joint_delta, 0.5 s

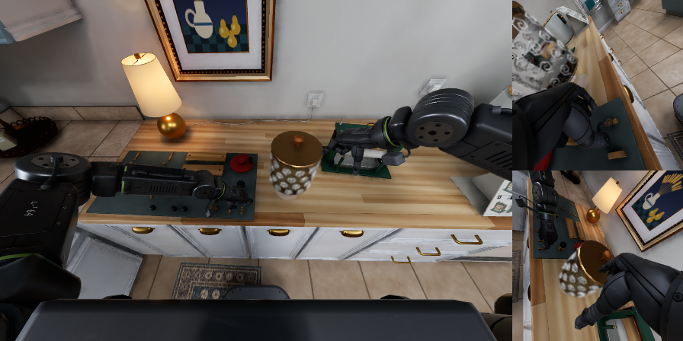R joints 94 78 -85 131 86 -60 15, 426 -240 316, 0 1 -100, 76 65 1, 58, tips 13 -10 103, 13 85 105, 5 36 62, -9 34 55, -18 33 50. L joints 77 40 -117 104 75 -21 -8, 424 41 53, 0 0 -100, -24 97 0, 15, tips 14 -19 90, 14 -58 91, 5 -36 62, -9 -33 55, -18 -33 50. Torso joints 909. Base. Head 0 52. Camera 129 -30 660, 61 2 -79, 0 -100 -2

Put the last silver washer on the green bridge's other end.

R500500500499500500499501t500500500i500503499m500500500r500500500l500500500 L489491497482501510492501t501500500i500499500m500500500r500500500l500500500 B500500500
